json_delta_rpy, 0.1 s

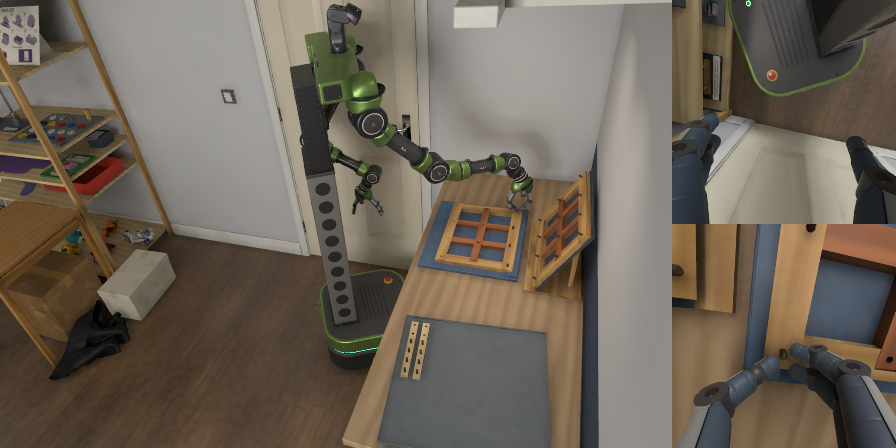R 708 -160 831, -10 -5 -99, -97 25 8, 10, tips 0 -14 144, 12 15 146, -12 12 146. L 90 216 684, 7 -3 -100, -92 39 -7, 126, tips 0 75 145, 12 -74 147, -12 -74 147. Base. Camera -142 -1860 2205, 2 80 -60, 98 -13 -13

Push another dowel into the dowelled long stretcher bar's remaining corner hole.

{"right": {"position": {"x": 0.0, "y": 0.0, "z": 7.2}, "grip": 0.14}}
